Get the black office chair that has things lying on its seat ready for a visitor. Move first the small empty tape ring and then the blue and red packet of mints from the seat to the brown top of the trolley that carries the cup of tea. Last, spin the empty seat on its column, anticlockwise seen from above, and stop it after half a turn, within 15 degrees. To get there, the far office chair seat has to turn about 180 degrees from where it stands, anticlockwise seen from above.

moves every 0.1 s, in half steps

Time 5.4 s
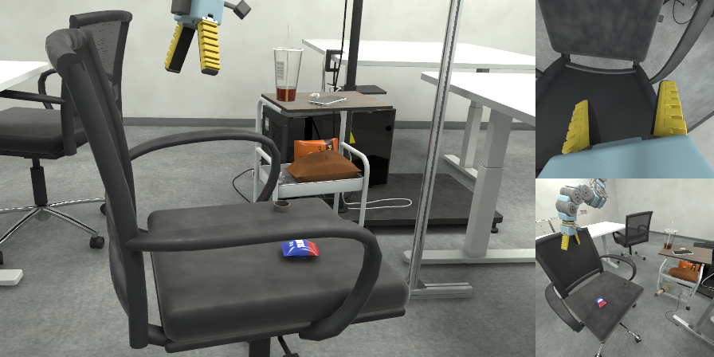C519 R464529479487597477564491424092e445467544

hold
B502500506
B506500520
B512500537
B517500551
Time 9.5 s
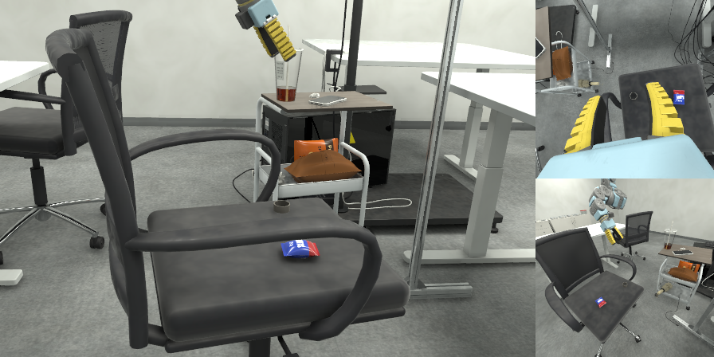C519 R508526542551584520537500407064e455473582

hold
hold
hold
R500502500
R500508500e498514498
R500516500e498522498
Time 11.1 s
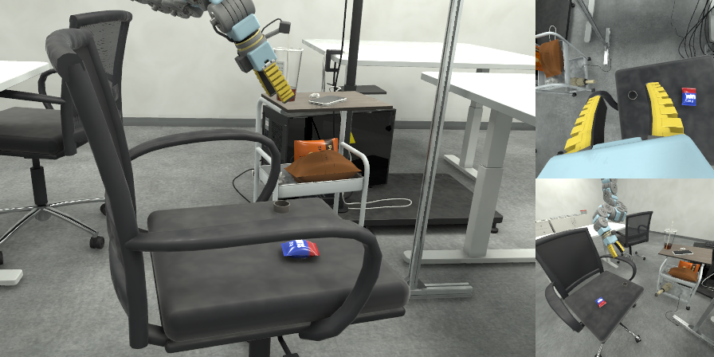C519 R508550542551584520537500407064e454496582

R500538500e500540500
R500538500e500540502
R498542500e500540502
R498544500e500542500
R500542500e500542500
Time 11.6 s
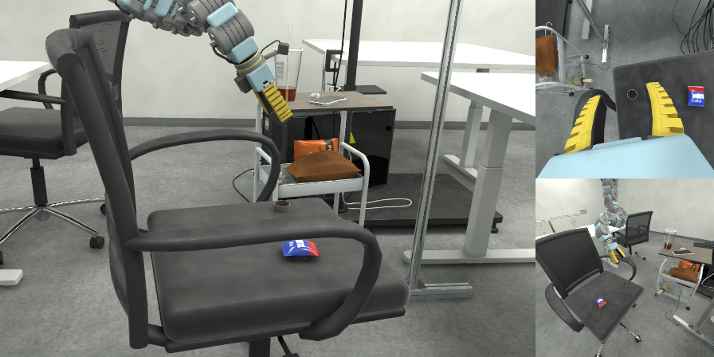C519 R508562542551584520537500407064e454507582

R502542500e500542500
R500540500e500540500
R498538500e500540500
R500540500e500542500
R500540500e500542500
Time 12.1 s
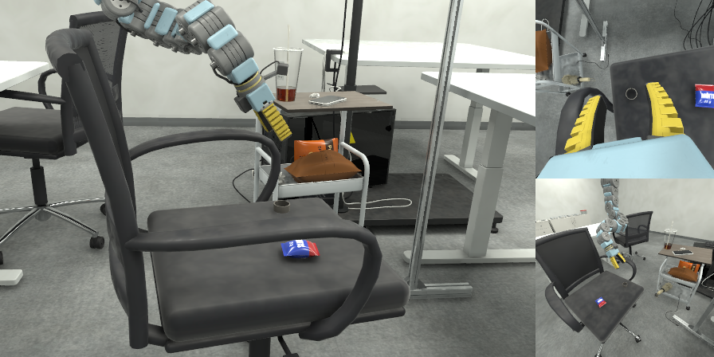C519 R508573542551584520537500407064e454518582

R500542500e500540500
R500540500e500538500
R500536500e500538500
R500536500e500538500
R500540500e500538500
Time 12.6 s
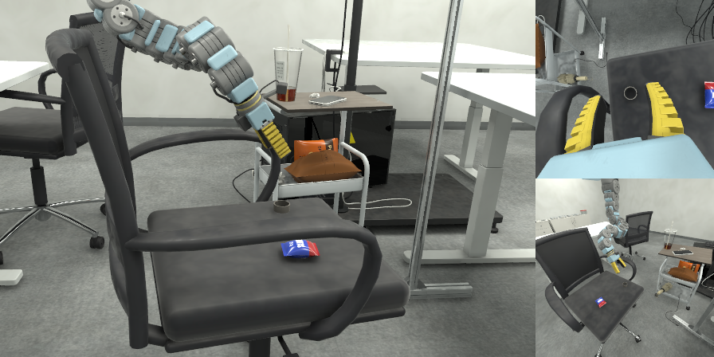C519 R508584542551584520537500407064e454529582

R500540500e500538500
R500538500e500538500
R500534500e502536500
R500538500e502538500
R500542500e500542500
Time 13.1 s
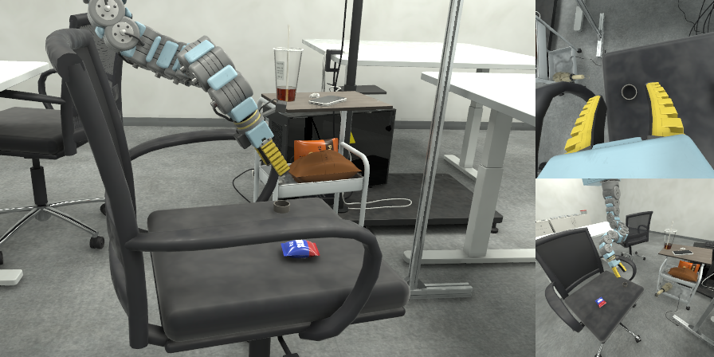C519 R508594542551584520537500407064e454540582

R500542500e500542500
R500538500e500540500
R500532500e502536500
R500524500e502528502
R500514500e502518500
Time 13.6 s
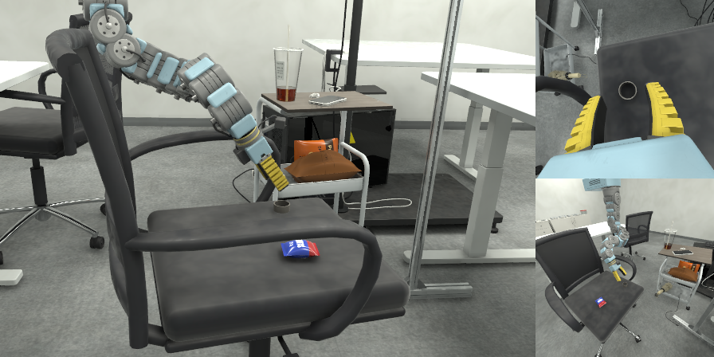C519 R508603542551584520537500407064e454550582

R502506500e500508500
hold
R500502500
hold
hold
R506516501
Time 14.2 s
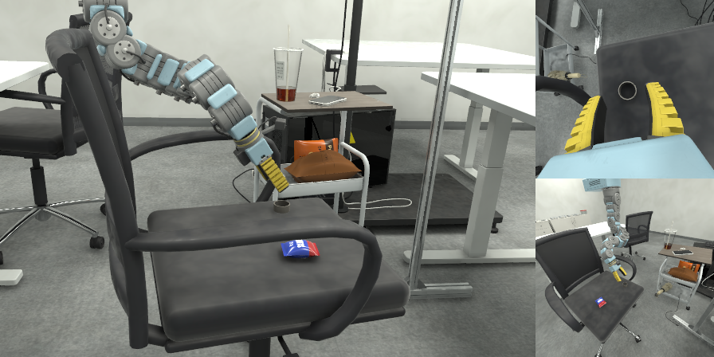C519 R508604542551584520537500407064e454551582

R512534502
R515546504
R515548506500502502500
R513544504
R511538505
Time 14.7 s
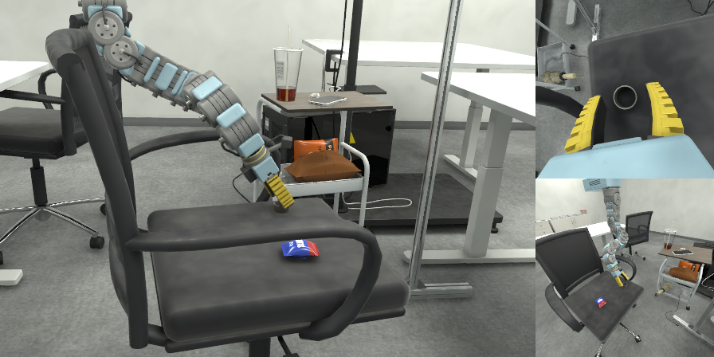C519 R513616543550584520537501407064e454556581

R509528505
R506518503
R504510501
R500504502
hold
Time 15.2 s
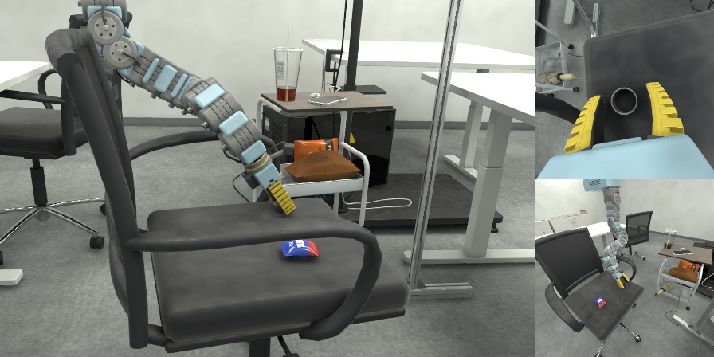C519 R514619543550584520536500407064e453558580

R500502502500500500471
hold
R500500500
hold
hold
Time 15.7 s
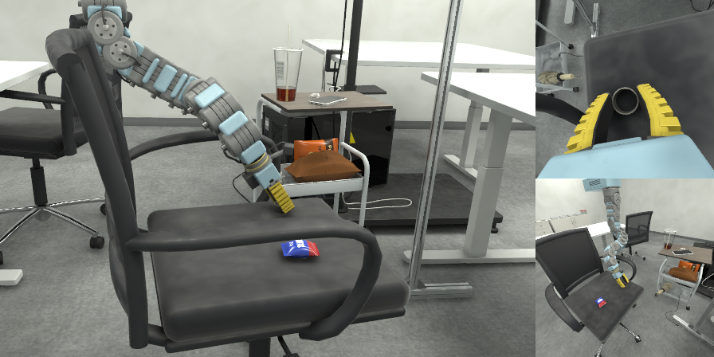C519 R514619544551584520536500407040e453559580

hold
R500500500500500500496
hold
hold
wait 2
R498482500
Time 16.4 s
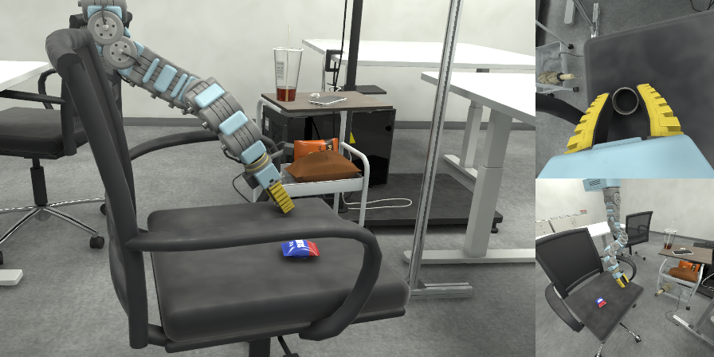C519 R513619544550584520536500407039e453559580

R496460499
R495438497e515464504
R493426495e517456504
R494434497e512464502
R495448497e510472499
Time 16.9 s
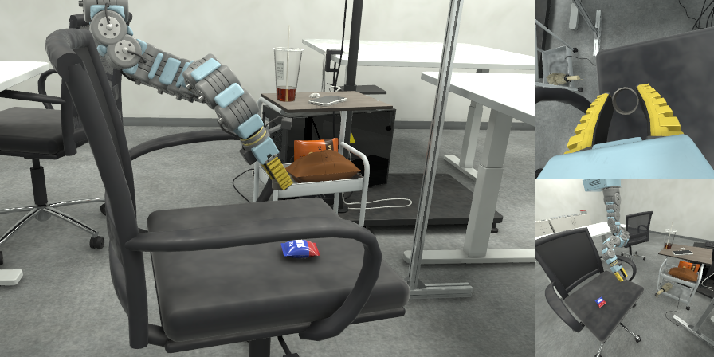C519 R512602543551584519536500407039e456550583

R498470498502498500500
R502488498
hold
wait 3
R500500498
hold
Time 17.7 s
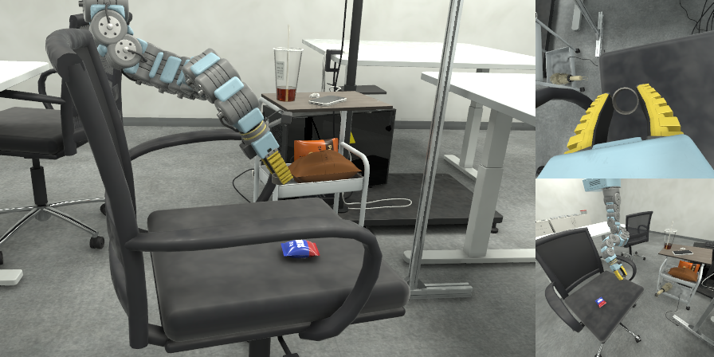C519 R512600543551584520537500407039e457548582

R500500498
hold
hold
R511488509500498500500
R527474519500494500500e513490504
R547458532500490500500e521488503
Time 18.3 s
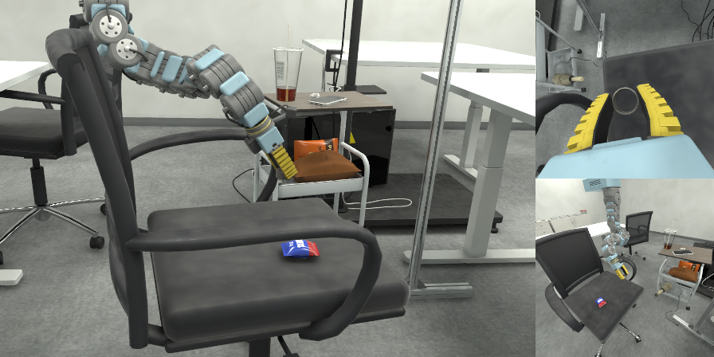C519 R514597544550584521538500408039e458547582

R560448542500488500500
R566442552500486500500
R568438557500486500500
R567438564500486500500e536470515
R566442568502484498500e534468514
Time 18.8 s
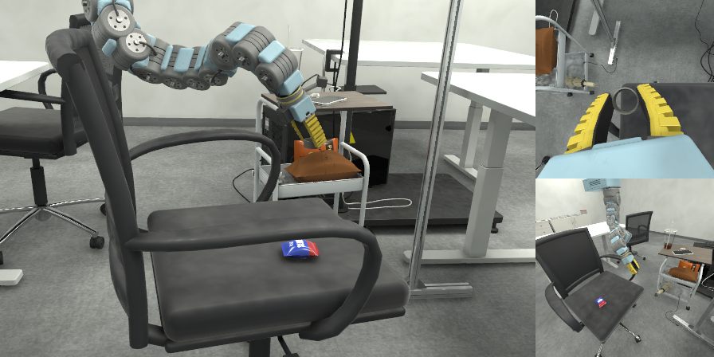C519 R533579561546584527551500414039e467539586

R564444572502484498500
R559446577502484500500
R557450581500486500500
R554456584500486498500
R549460590502486498500
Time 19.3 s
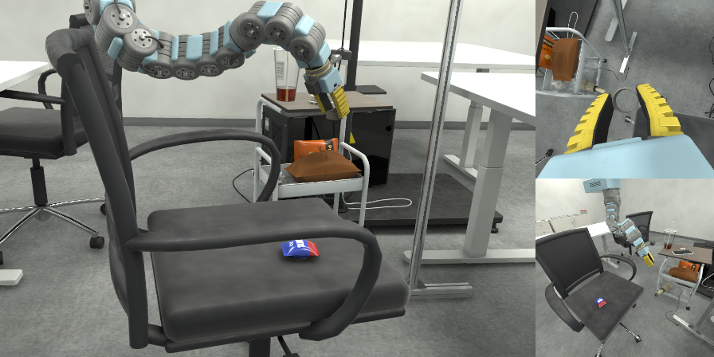C519 R549566584542584534563500422039e476528591

R547464595502484500500e533490524
R543466595502484498500e532494524
R549478606502486498500e530492528
R536486604500486500500e525490535
R528482605502486500500e521486534
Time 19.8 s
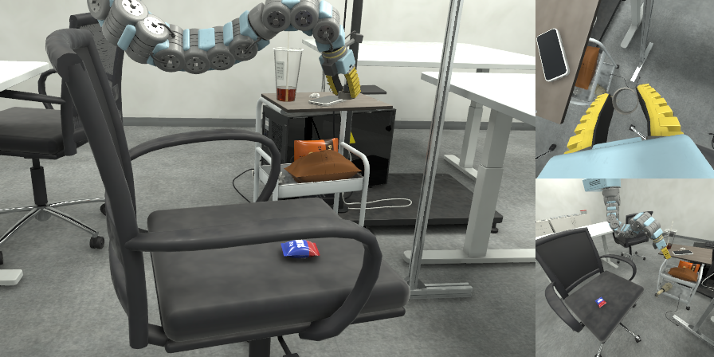C519 R559558611537584539573500432039e484523599

R525488608502484500500e514482532
R520490606502484498500e515488538
R515496609502486498500e516494544
R513500611500486500500
R511500610500486500500
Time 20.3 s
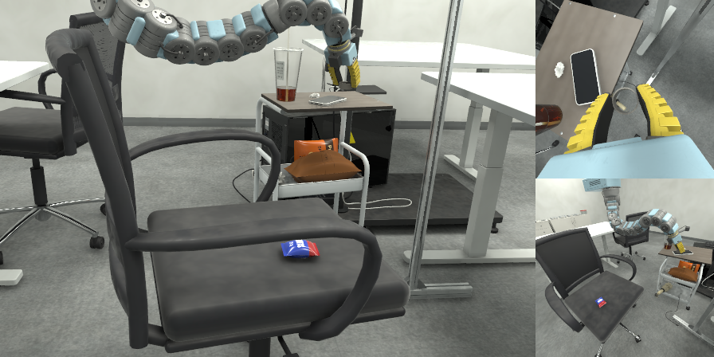C519 R563556642530584544582501443039e489519609

R511500608502486498500
R511500610502486498500
R511502608500484500500
R513500607500484500500
R513498609502486498500
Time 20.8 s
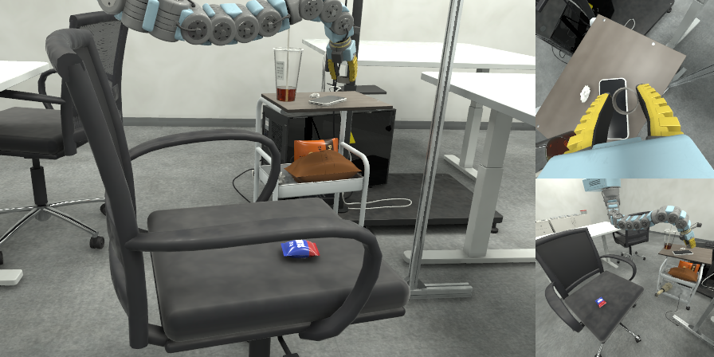C519 R566556672523584548590501456039e497510618

R508504604502488498500
R507512596500488498500
R508526578500490498500
R508538561500494500500
R503550540502496500500
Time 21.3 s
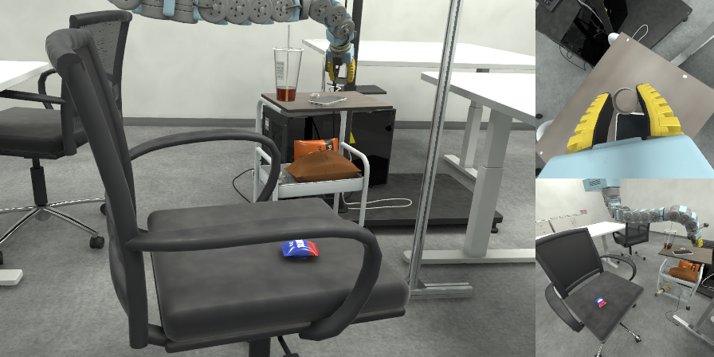C519 R568561693519584551593501464039e505502632

R501556522
R501552508
R503542504
R502530500
R502520500
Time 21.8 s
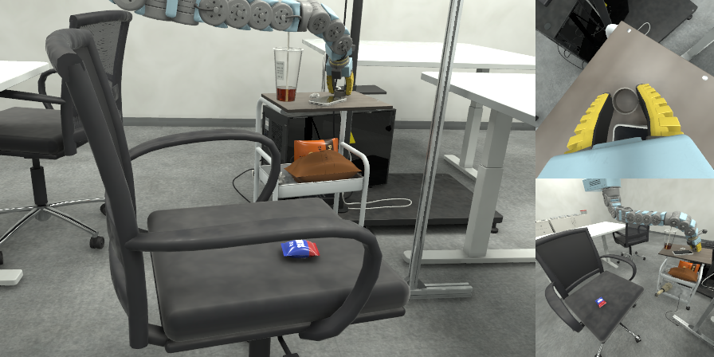C519 R568573697519584552594501465039e506508637

R500512500
R500504500498502498517
hold
R502500498500500500500
hold
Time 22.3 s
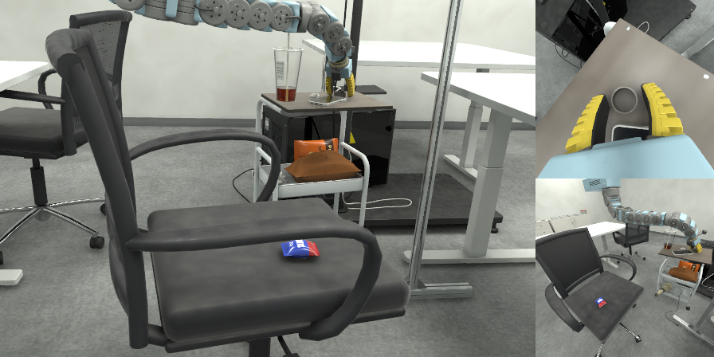C519 R569574697520584551593500464055e506509637

hold
hold
hold
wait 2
R498482498
R497458494
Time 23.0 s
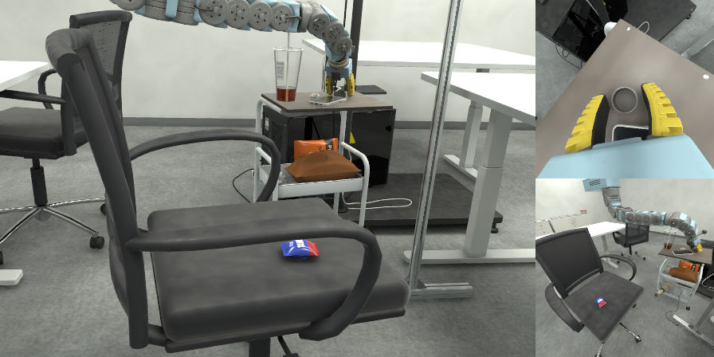C519 R568572696520584551593500464055e506508637

R498434484e499462476
R496426470
R494448444500506502500
R492476426500512500500
R488496413500514500500e469516434
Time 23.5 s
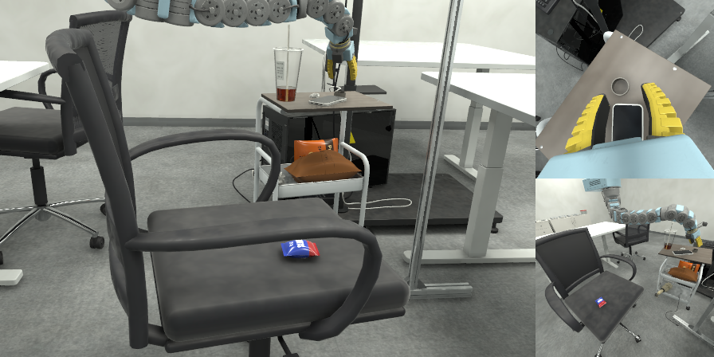C519 R568558688522584550592499461055e502503626

R491504404500516500500e465518432
R494512396500520500500
R491516392500520500500
R491512404500518500500
R497506434500512500500e473530479
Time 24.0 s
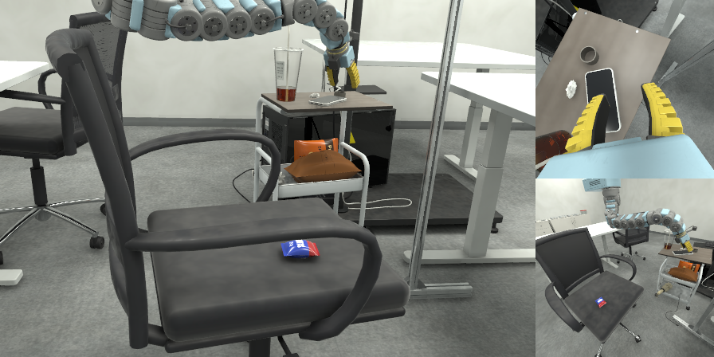C519 R565561658532584544583498444055e492508608

R500504458500508500500e479544511
R498506470500506500500e483540521
R497508466500506500500e486530514
R495508466498506502500e488522514
R497506462498508500500e487518510
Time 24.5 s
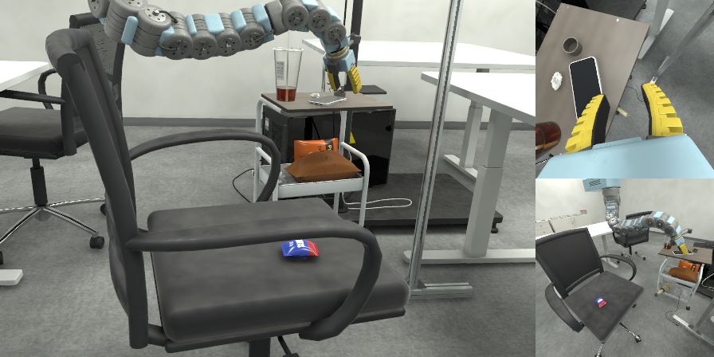C519 R565562647535583542579498438055e487518611

R496510438498512500500e481524509
R491514406498518500500
R489518401498520500500
R489516405498518498500e490530497
R489516407498518498500e493534495
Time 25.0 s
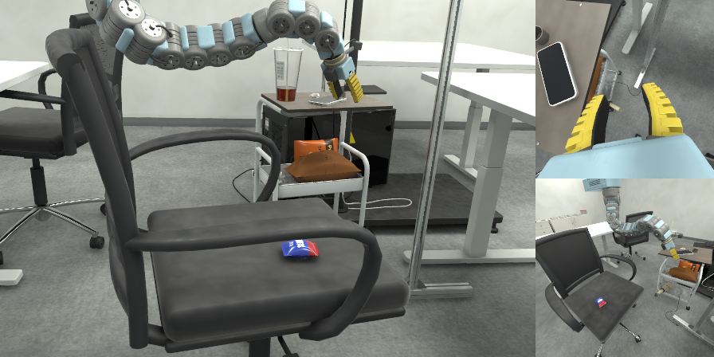C519 R563565624542583536568497427055e481525611

R486518399498520500500e489528481
R482522394498520500500
R478522394498522500500
R476524396496522501500
R476522394496520499500
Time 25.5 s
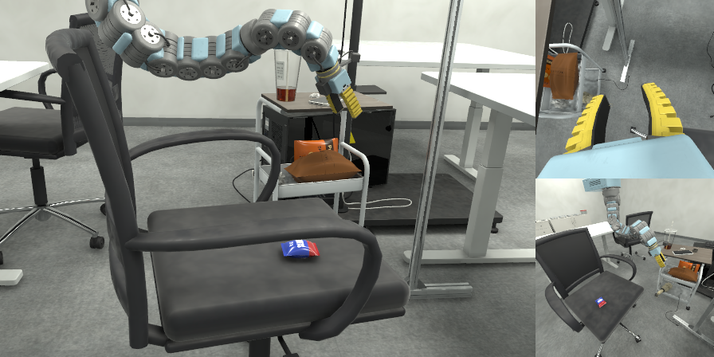C519 R558571595548583526553496415055e478533603

R474522395498520498500
R472526397498522500500
R470526397498522500500
R466526398498520500506e479518461
R464526398498520500500e476516459
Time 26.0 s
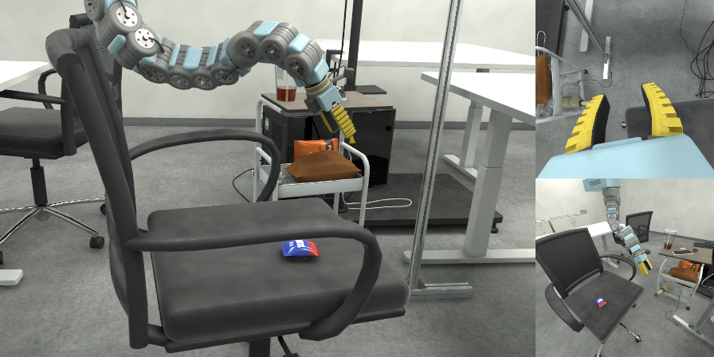C519 R550578566553583515535495407056e473539591

R464528400498522500510
R462528400498522500500
R460528400498520498504
R458528401498520498500
R459528403498522500504
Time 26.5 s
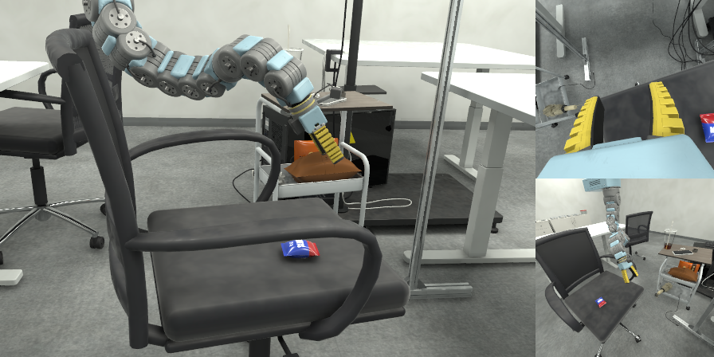C519 R540586539555583504516494402071e467545577

R459528403498522500500
R457528403498522500504
R453530405498522500500
R453532405496520501504e471512451
R455532405496520499500
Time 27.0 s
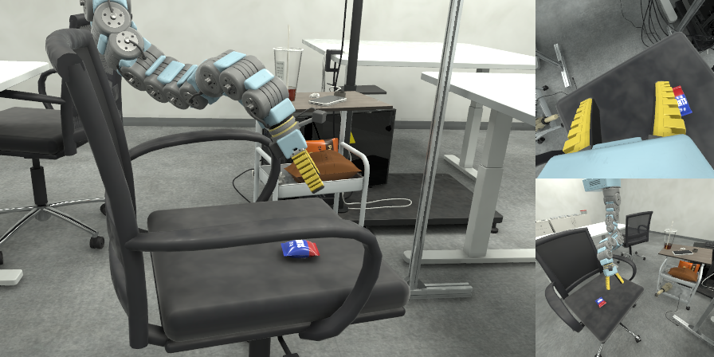C519 R528594512554584491496492400084e459550562

R453530405498522498504
R454528411498520500500
R457528421498518500500
R465524436498516500500
R474518455498512500500
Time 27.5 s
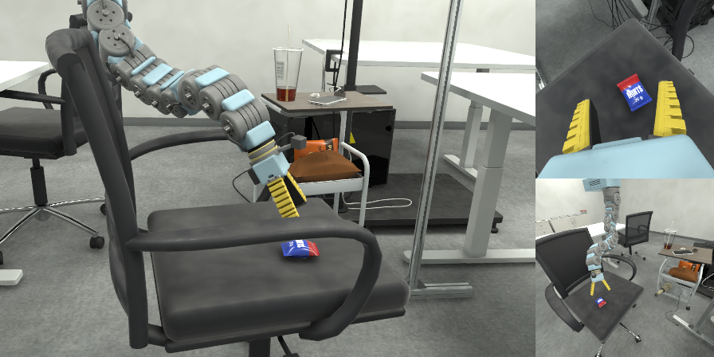C519 R517602488552583480478490403089e451553548

R484510474500506500500
R495502491
hold
hold
hold
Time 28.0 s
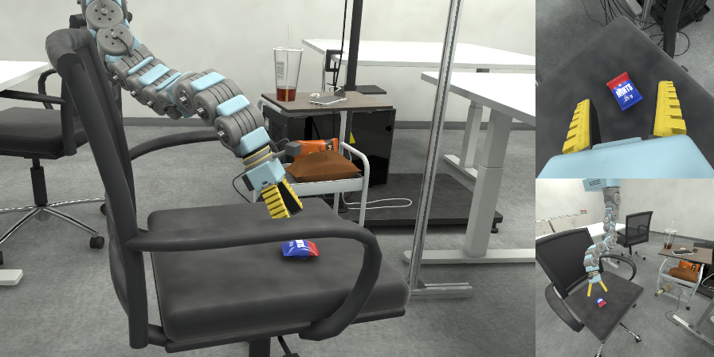C519 R515603485551583479476490403089e450553546

hold
R508516497
R514534496
R517542492
R517550494
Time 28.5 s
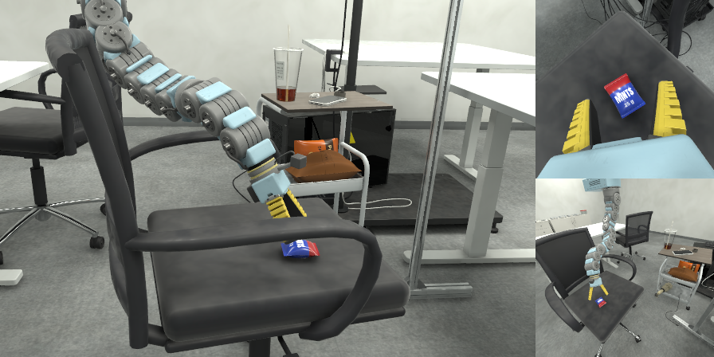C519 R518610484551583479476490403089e450554543

R513546494
R510538497
R508528497
R506520497
hold
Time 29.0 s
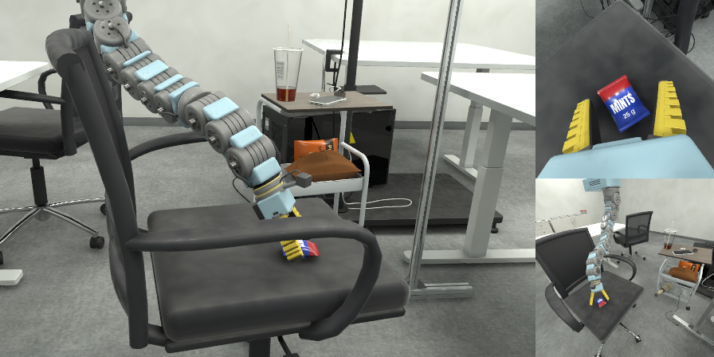C519 R521619482551583479476490403089e450554538

hold
R500500502500500500460
R502502500500500500460
R500500500500500500460
R500500500500500500468
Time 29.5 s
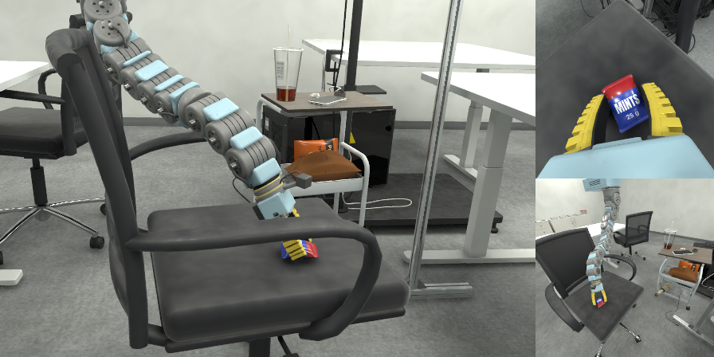C519 R521618483551583479476490404045e450554538

hold
R500500500
hold
hold
hold
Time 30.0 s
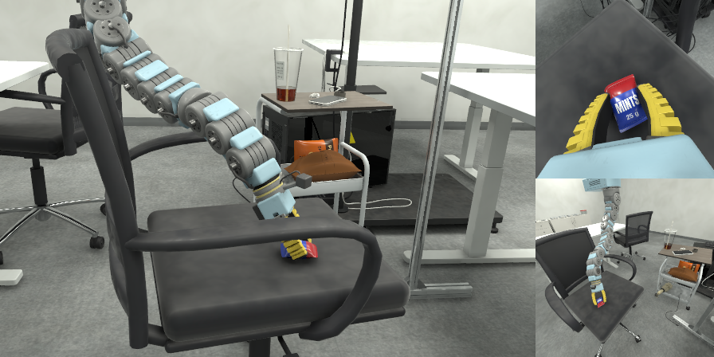C519 R521619483551583479476490404042e450554538

R498480500
R496458503
R497440505
R492428503
R494432499
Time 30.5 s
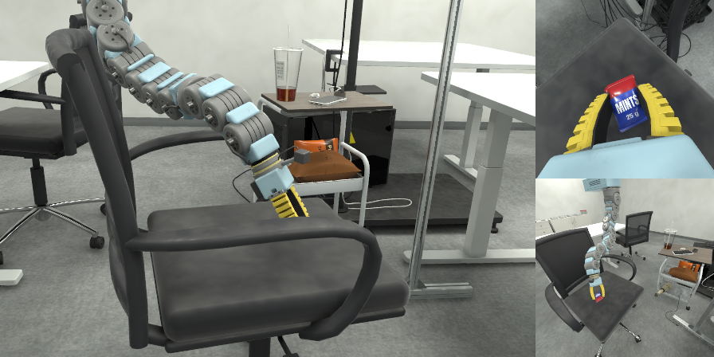C519 R519604484552583479476490404042e451552543

R496448499
R498472498
R498492500
R498500500e500492502
Re500492502
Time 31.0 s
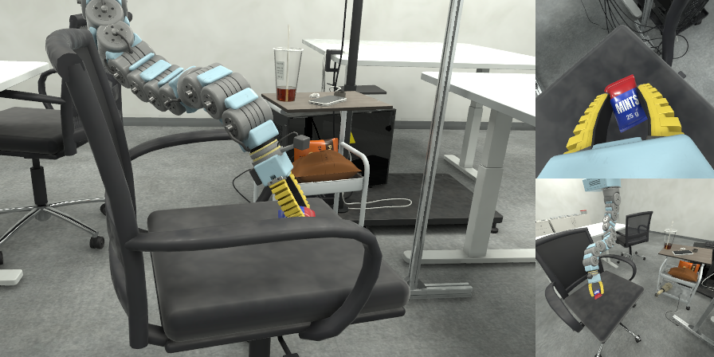C519 R519599484551583479476490404042e452550543

hold
hold
R504490514500498500500
R508476531500494500500
R515464554500492500500
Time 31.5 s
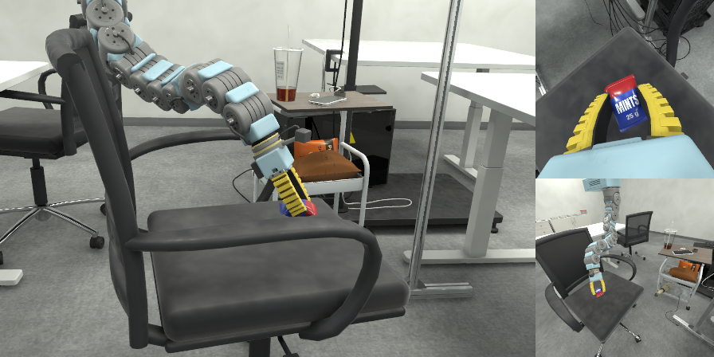C519 R520596488552583480478490403042e453549546

R520454570500490500500
R525448583500486500500
R528446589500486500500
R529448593500486502500e536476572
R529452595500486502500
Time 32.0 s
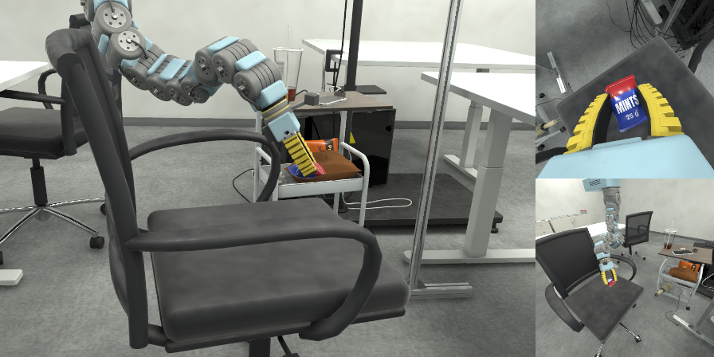C519 R526582512554583486490490401042e460546565

R534454598502484502500
R533456594500486500500
R533462596500486500500
R534464598500486500500
R536466602502484502500e526472569
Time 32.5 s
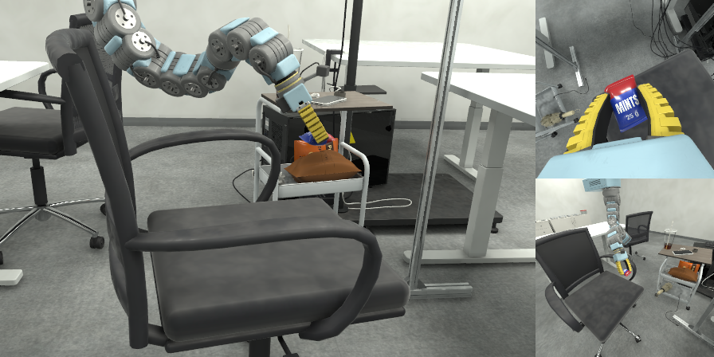C519 R534571539555583493503490401042e467542584

R538470602502484502500e527460577
R538470600500486500500e522464576
R536474600500486500500e517474568
R536478600500486500500
R538480600500486500500
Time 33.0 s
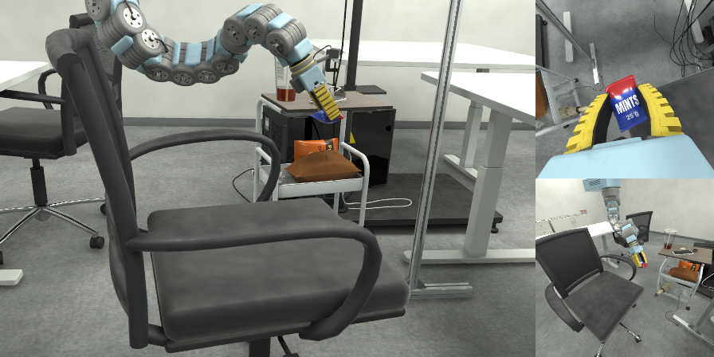C519 R543564567556583501517490402042e472534603

R538482602500486500500
R538484602500486500500
R538486600502486500500
R540490600502486500500
R538492600500484500500
